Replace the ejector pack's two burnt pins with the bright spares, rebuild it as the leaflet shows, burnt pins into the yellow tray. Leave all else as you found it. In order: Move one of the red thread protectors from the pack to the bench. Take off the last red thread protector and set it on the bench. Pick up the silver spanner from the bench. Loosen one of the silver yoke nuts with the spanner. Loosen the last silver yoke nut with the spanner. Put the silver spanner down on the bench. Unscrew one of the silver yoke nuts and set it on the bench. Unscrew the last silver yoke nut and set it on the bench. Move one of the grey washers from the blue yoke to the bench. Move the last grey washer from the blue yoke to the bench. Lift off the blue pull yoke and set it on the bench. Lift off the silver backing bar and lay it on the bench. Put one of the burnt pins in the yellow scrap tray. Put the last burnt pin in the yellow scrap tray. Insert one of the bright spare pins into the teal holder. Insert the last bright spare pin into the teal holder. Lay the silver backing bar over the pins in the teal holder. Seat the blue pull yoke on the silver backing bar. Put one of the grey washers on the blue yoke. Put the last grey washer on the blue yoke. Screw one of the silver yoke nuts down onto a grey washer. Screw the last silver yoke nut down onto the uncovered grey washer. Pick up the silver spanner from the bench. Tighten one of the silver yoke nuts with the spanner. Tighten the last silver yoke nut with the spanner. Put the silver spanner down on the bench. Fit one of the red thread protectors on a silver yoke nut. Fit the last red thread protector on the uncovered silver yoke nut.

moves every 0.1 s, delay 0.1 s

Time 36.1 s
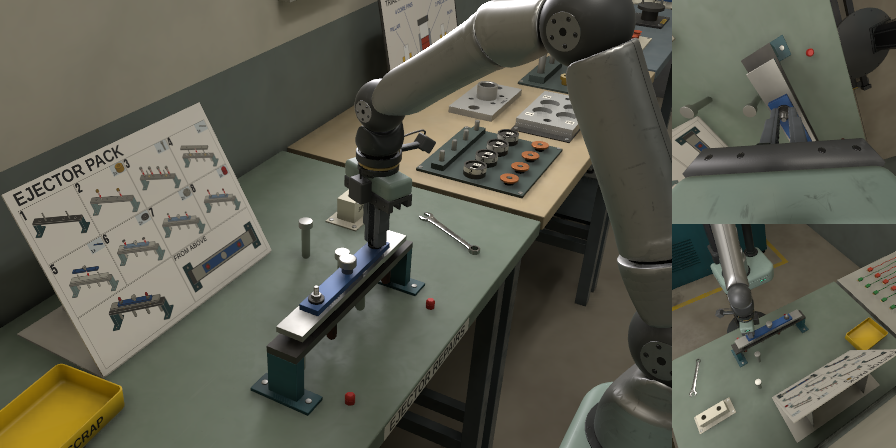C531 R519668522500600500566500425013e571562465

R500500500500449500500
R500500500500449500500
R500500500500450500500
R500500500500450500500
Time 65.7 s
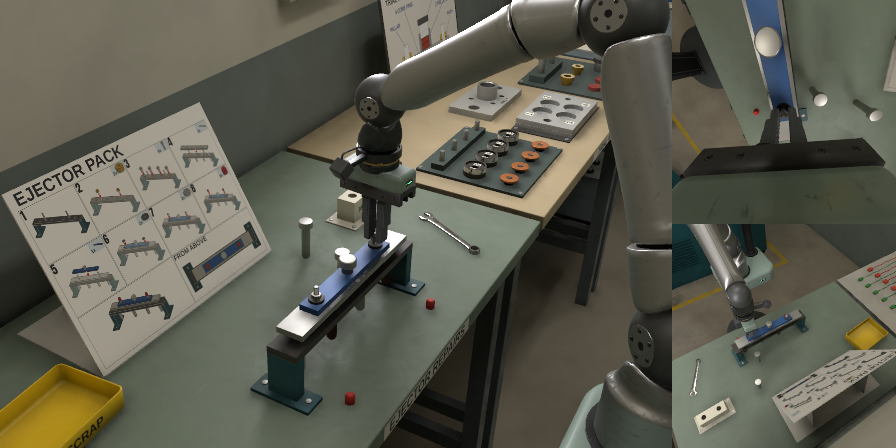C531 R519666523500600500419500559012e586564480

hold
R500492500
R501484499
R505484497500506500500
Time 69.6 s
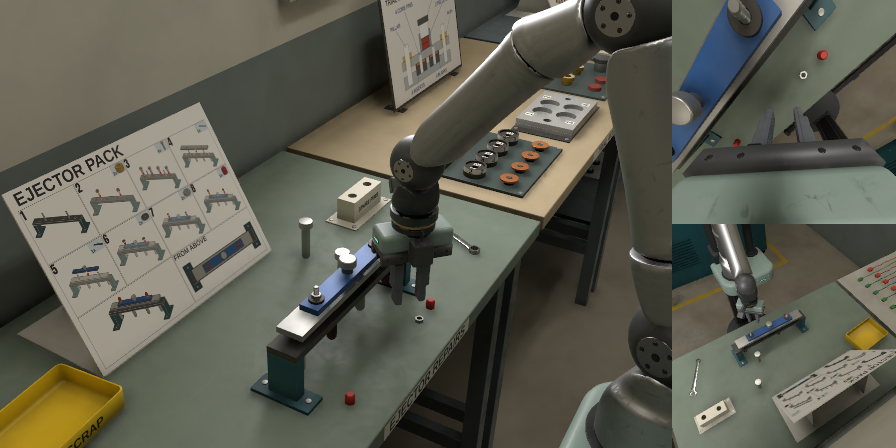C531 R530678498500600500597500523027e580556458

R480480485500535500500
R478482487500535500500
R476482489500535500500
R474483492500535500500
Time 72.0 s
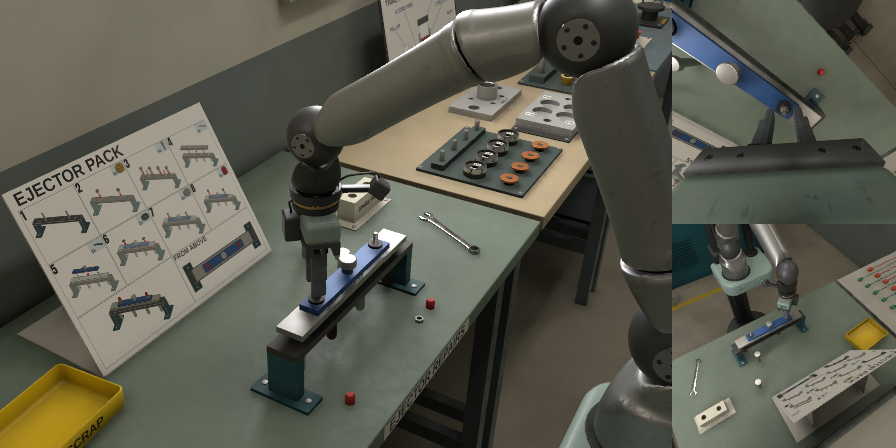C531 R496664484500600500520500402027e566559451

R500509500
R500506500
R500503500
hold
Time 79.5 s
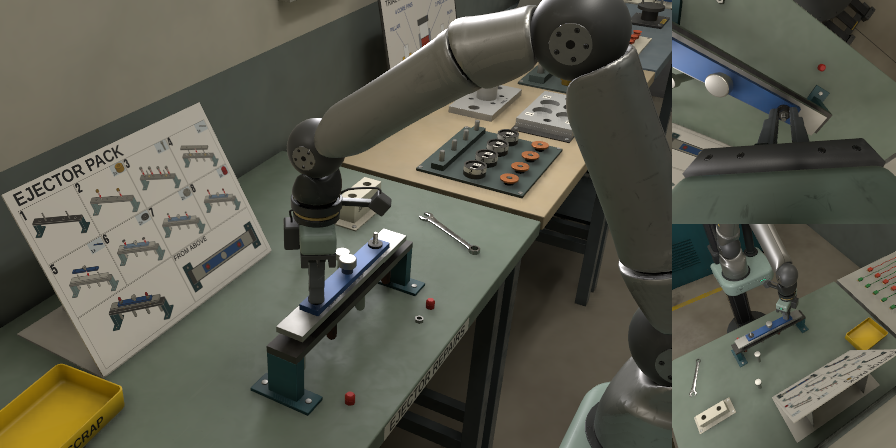C531 R496668484500600500507500400013e564560450

hold
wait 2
R500500500500485500500
R500500500500468500500
R500500500499458500500
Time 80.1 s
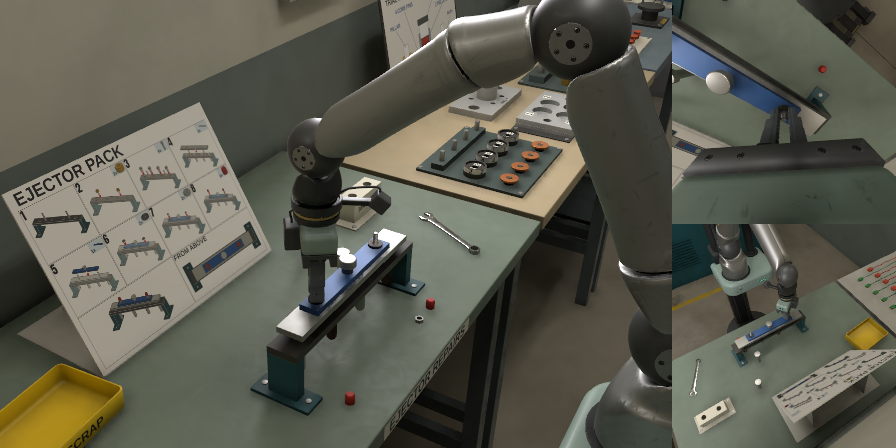C531 R496668484500600500517500401013e564560451

R500500500499452499500e504501511
R500500500500449500500
R500500500500448500500
R500500500500449500500
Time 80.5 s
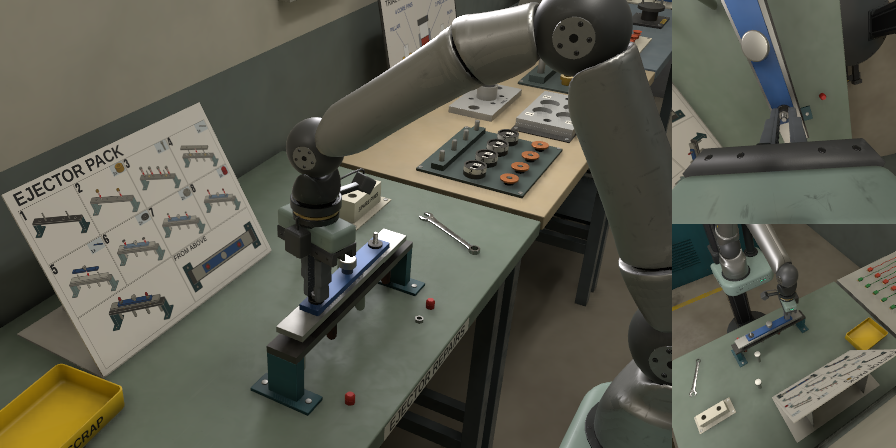C531 R496668484500600500577500436013e566560455

R500500500500449500500
R500500500500448500500
R500500500500448500500
R500500500500449500500e505502512
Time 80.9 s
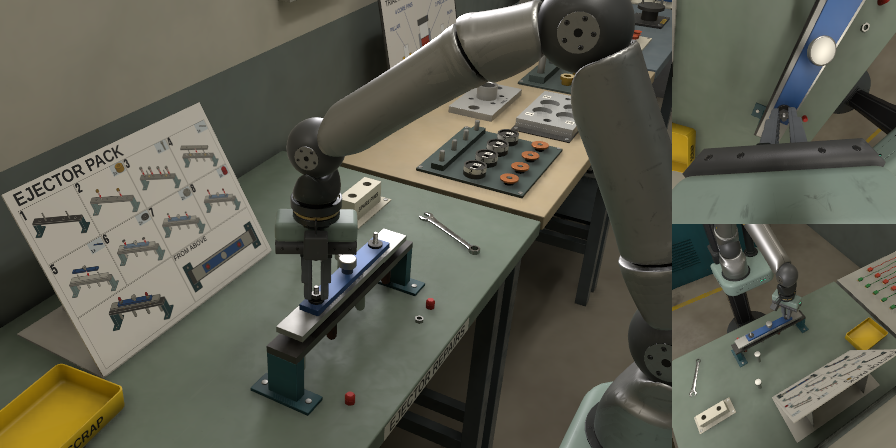C531 R496668484500600500599500510012e568560458

R500500500500449499500
R500500500500448499500
R500500500500448500500
R500500500500448500500
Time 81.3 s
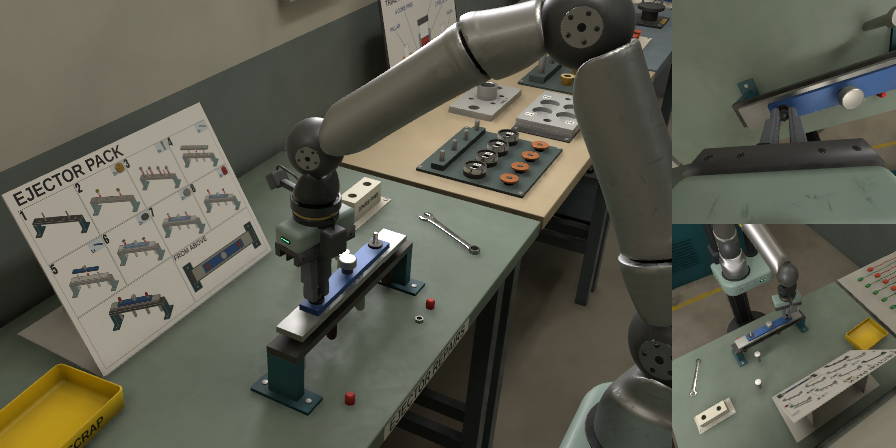C531 R496667484500600500562500578012e570561463

R500500500500449500500
R500500500500449500500
R500500500500448500500e506504516
R500500500499448500500
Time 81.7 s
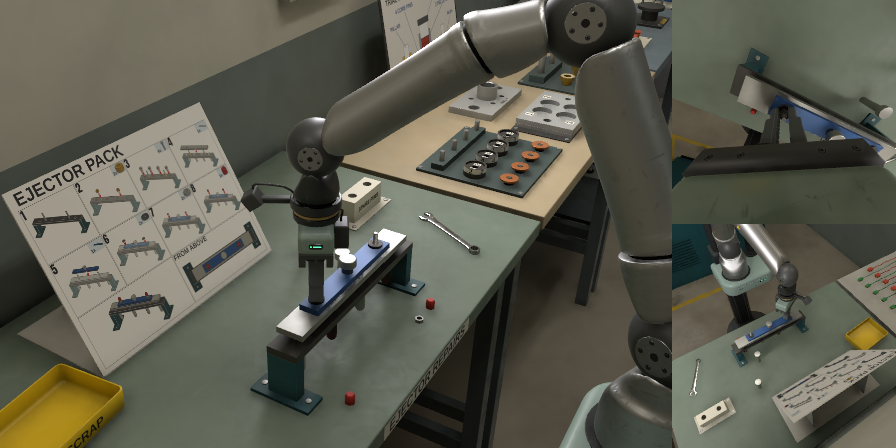C531 R496667484500600501488499599012e572562467

R500500500499449500500
R500500500500449500500
R500500500500448500500
R500500500500448500500
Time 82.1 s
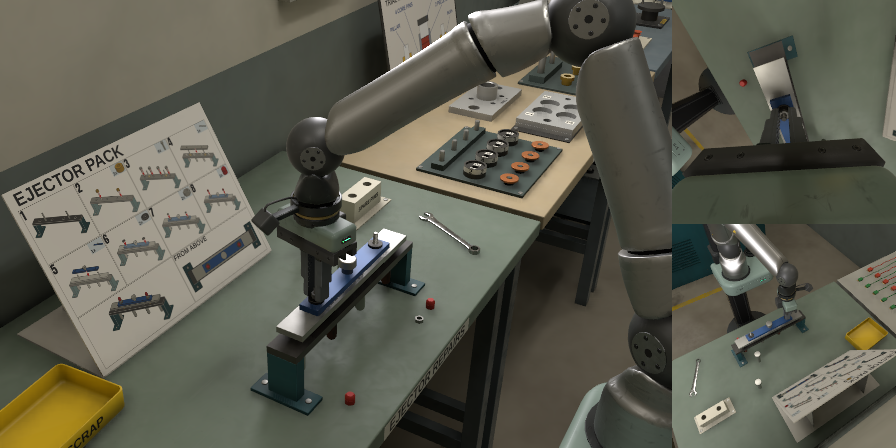C531 R496667484500600500421500561012e574564474

R500500500500448500500
R500500500500449500500e506510520
R500500500500451500500
R500500500500459500500
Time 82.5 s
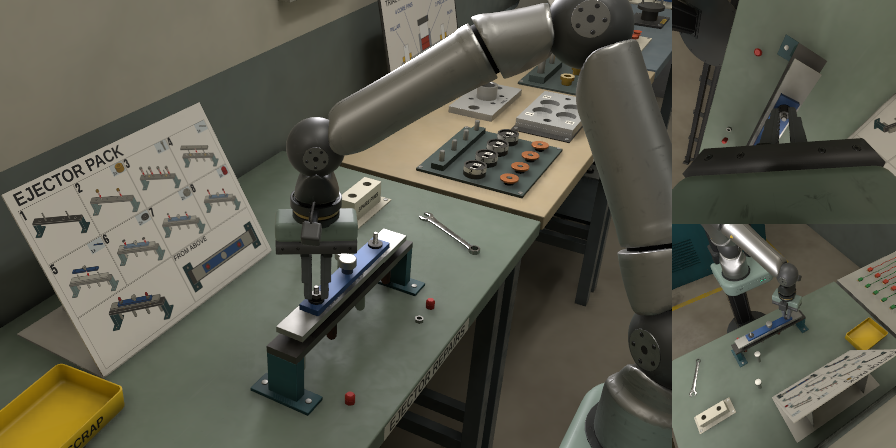C531 R496667484500600500401500487012e577568481

R500500500500471500510
R500500500499485500508
hold
hold
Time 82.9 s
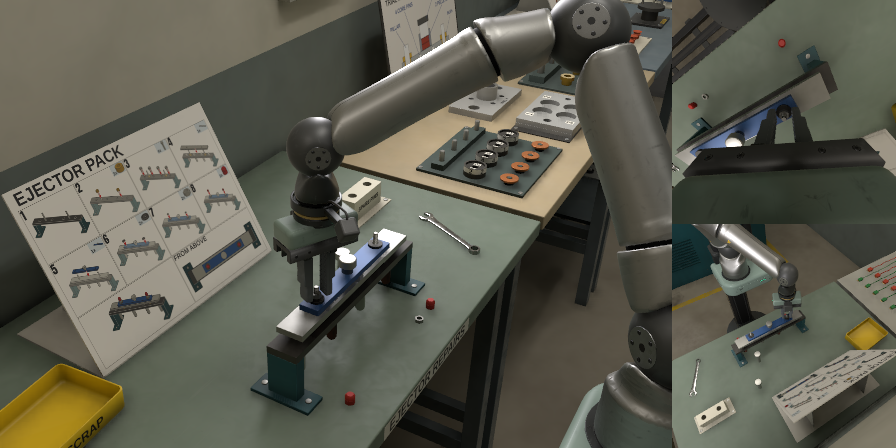C531 R496667484500600500417500444020e578571487

R500500499500502500500
R500500500501515500500
R500500500501531500500
R500500499500542500500
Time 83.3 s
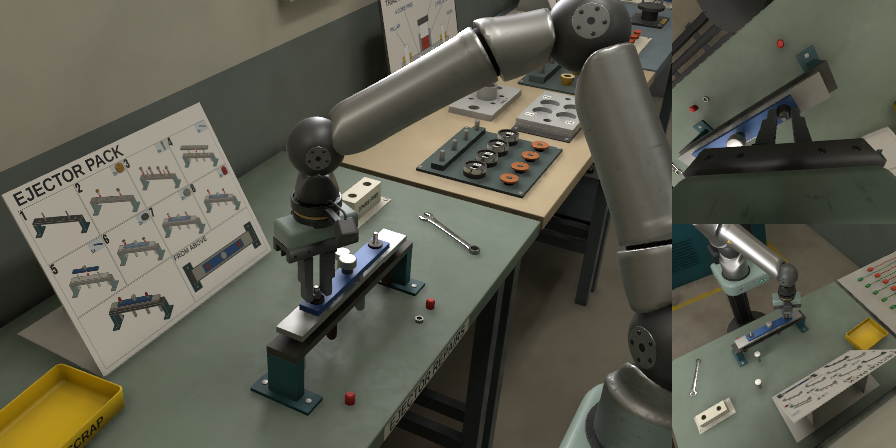C531 R496667484500600500412500452020e578570485

R500500500500548500500
R500500500500551500500
R500500500500552500500e495493485
R500500500500552500500
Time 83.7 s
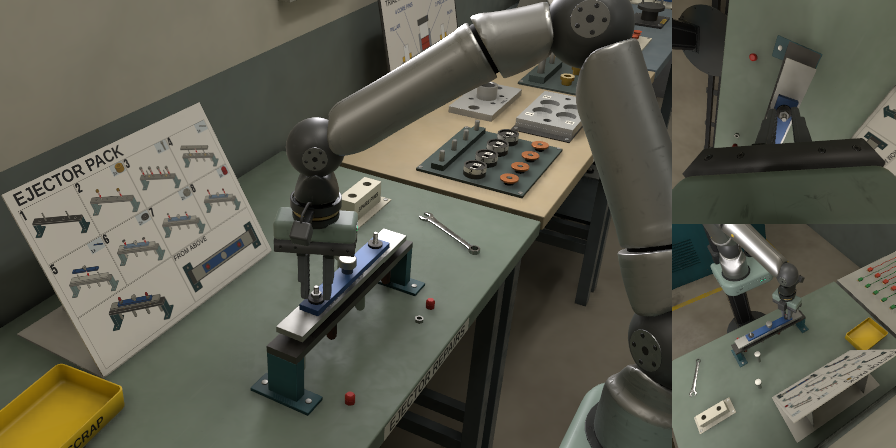C531 R496667484500600500402500521020e575566477

R500500501500552500500
R500499500500551500500
R500500500500551500500
R500500500500551500500
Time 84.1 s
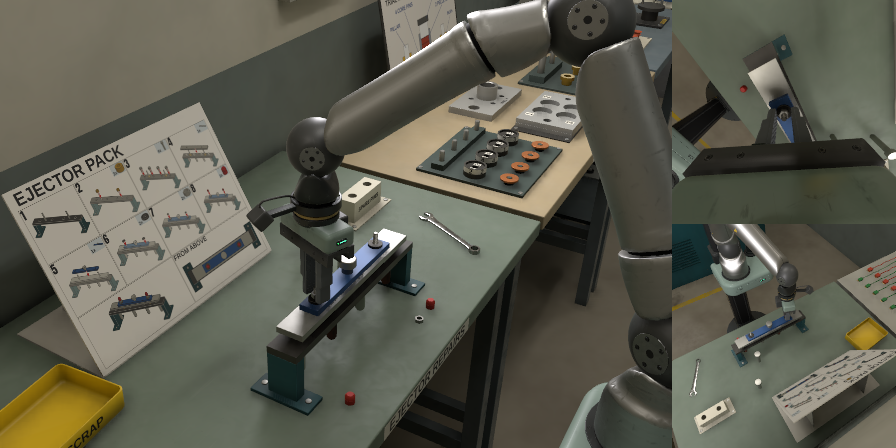C531 R496667484500600500446500584020e573563471

R500500500500552500500
R500500500500552500500
R500500500500551500500e497498492
R500500500500551500500
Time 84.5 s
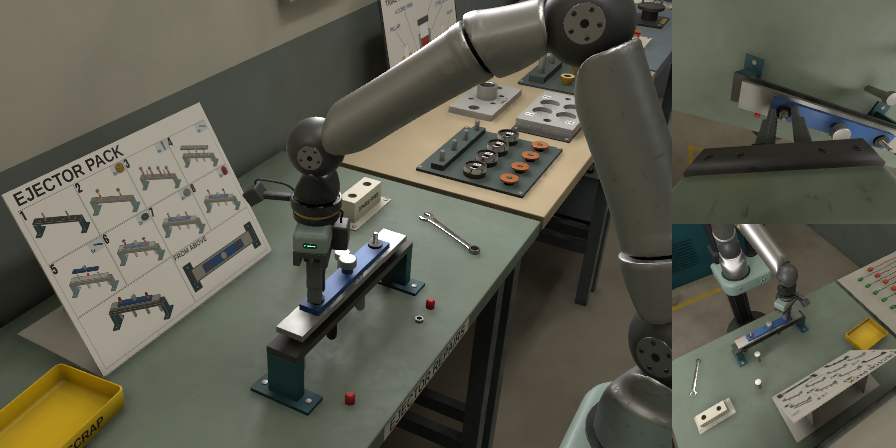C531 R496667484500600500523500597020e571561465

R500500500500552500500
R500500499500552500500
R500500500500552500500
R500500500500551500500
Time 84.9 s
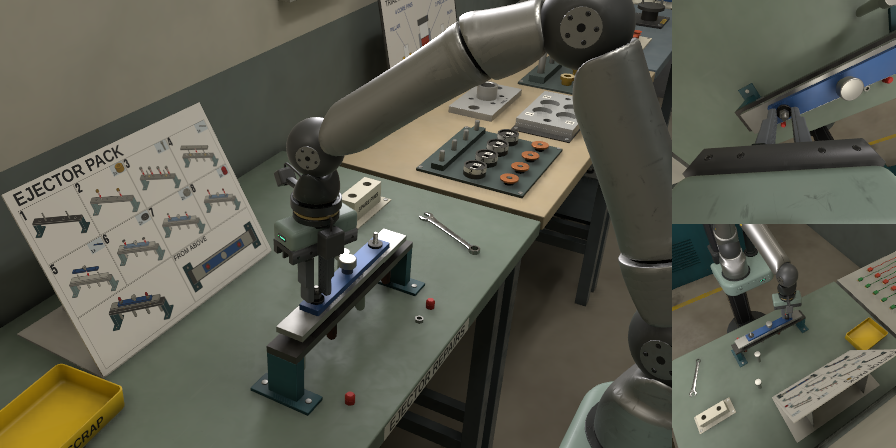C531 R496667484500600500585500552020e569561461

R500500500500551500500
R500500500500551500500
R500499500500552500500
R500499500500552500500
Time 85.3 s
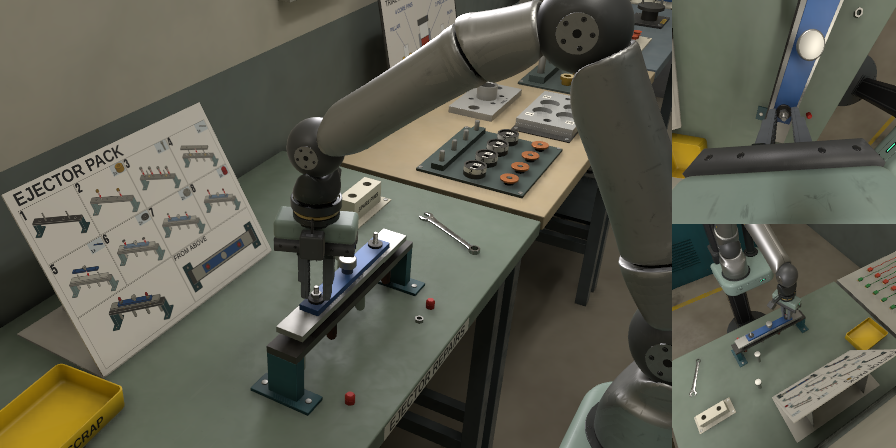C531 R496668484500600500597500476020e567560456

R500500500500551500500e498500495
R500500500500551500500
R500500501500550500500
R500500500500541500500
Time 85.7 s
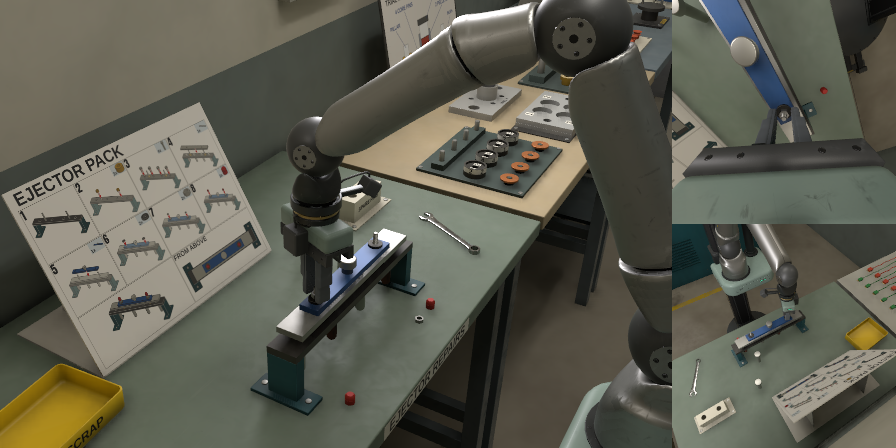C531 R496667484500600500551500414020e566560453

R500500500500529500500
R500500500500515500500
hold
hold
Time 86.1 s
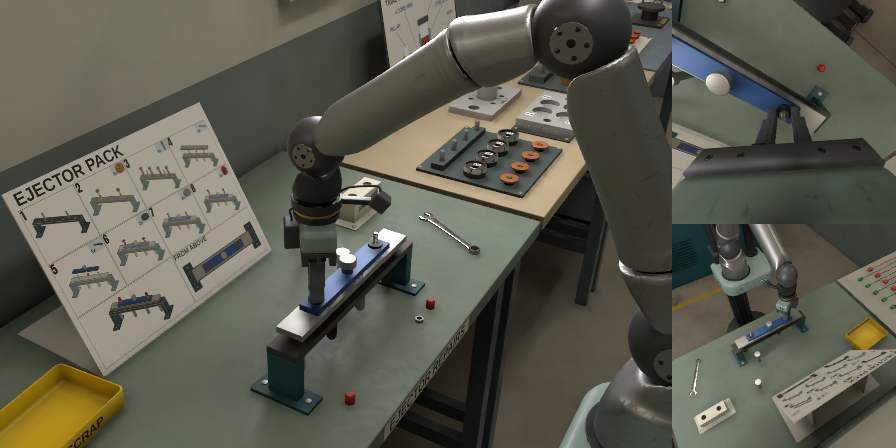C531 R496667484500600500508500400020e565560451

R500500500500500500487
hold
hold
hold
